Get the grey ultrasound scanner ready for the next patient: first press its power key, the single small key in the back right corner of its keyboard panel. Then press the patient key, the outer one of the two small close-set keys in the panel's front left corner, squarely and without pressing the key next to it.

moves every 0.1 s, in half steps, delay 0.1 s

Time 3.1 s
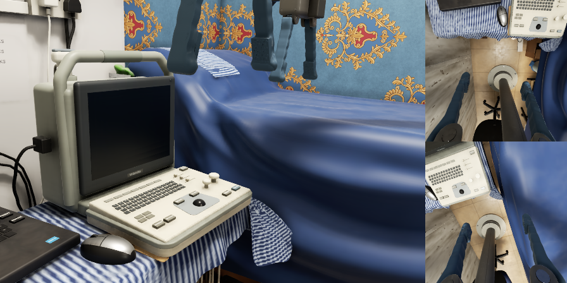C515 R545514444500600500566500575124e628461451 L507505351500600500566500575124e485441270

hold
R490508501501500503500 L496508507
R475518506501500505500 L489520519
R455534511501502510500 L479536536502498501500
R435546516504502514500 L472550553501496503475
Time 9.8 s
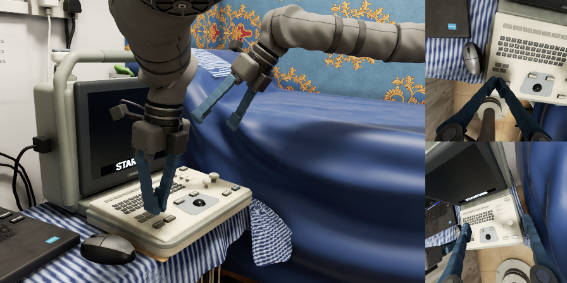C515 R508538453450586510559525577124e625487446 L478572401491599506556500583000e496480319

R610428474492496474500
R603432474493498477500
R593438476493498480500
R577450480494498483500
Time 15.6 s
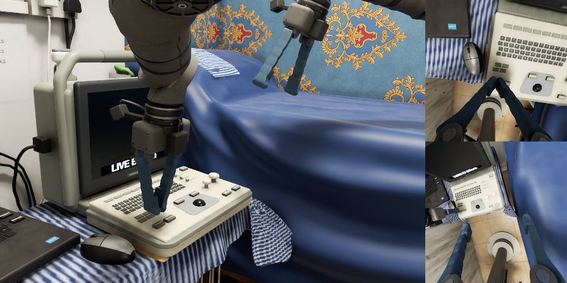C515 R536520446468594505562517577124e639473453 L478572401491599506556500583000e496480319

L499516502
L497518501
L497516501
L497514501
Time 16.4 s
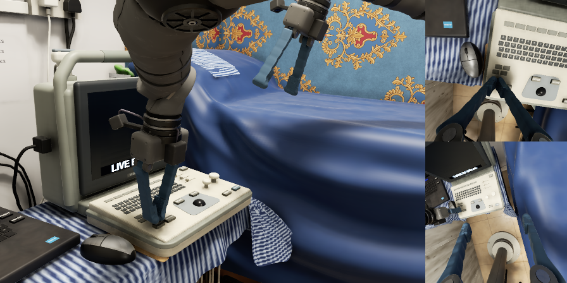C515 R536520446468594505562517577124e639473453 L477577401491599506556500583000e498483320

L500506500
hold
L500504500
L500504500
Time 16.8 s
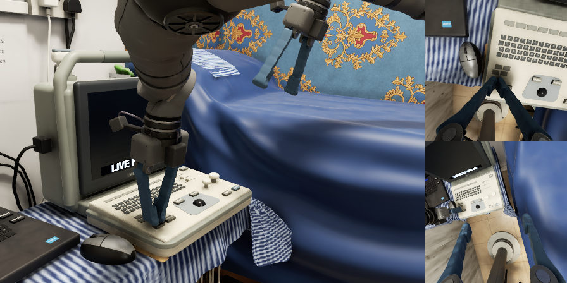C515 R536520446468594505562517577124e639473453 L478577402491599506556500583000e498483321

L500506500
L500506500
L500506500
hold
L500506500
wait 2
L500500500
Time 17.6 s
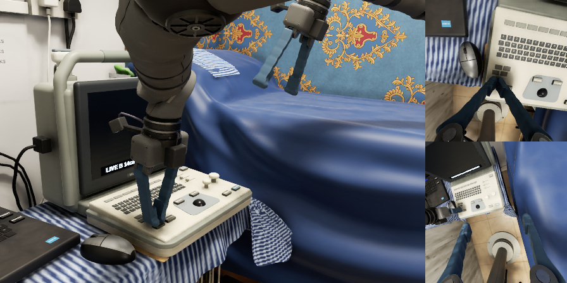C515 R536520446468594505562517577124e639473453 L478578402491599506556500583000e498483321

L500492500
L501482498
L501470498500500500535
L505450496e484476484
L509428492500500500540
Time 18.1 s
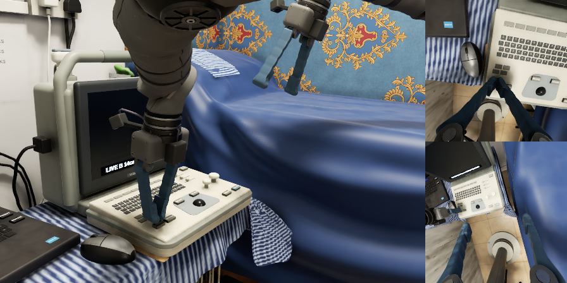C515 R536520446468594504562517577124e639473453 L478575401491599506556500583000e496481319

L521408480500500500540
L531398467500500500540
L545398454500500500540
L554406443498500499540
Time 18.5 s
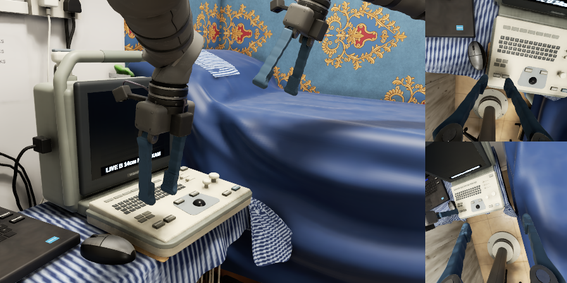C515 R536520446468594504562518577124e639473453 L481561399490599507556500583041e492474314

L560416438498500499540
L560428438497500498540
L552444447498500499540
L539460460499500497525
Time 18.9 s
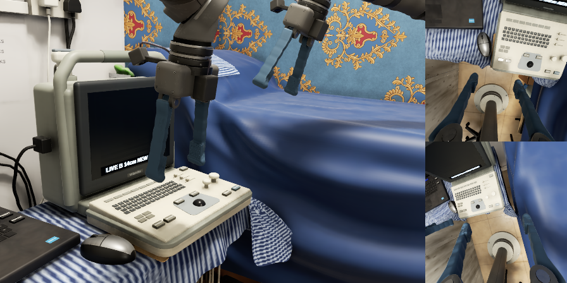C515 R536520446468594504562518577124e639473453 L490546389490599507556500583099e487463303

L524478475
hold
hold
L500500500498500499500
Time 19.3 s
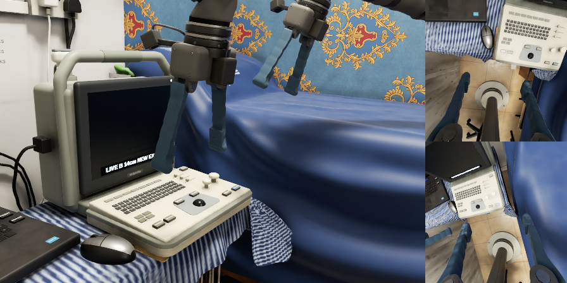C515 R536520446468594504562518577124e639473453 L495541383490599507556499583123e486460298

hold
L500500500
hold
hold
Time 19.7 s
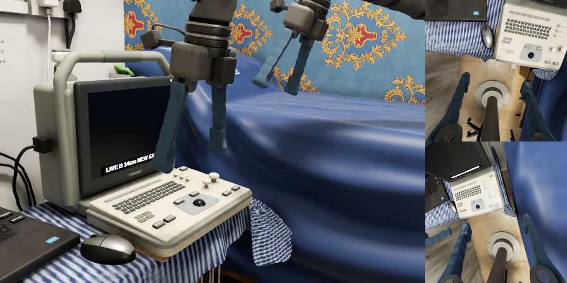C515 R536520446468594505562517577124e639473453 L496541383491599507556500583123e486460299

hold
hold
hold
hold
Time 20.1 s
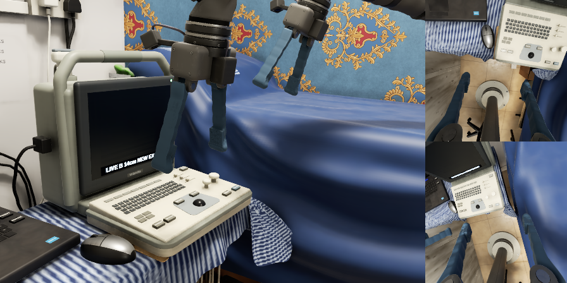C515 R536520446468594505562517577124e639473453 L496541383491599507556500583123e486460299

hold
hold
hold
hold
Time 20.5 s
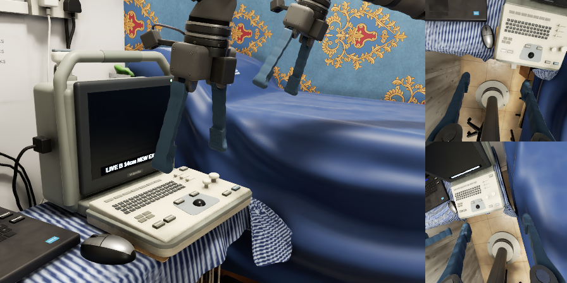C515 R536520446468594505562517577124e639473453 L496541383491599507556500583123e486460299

done
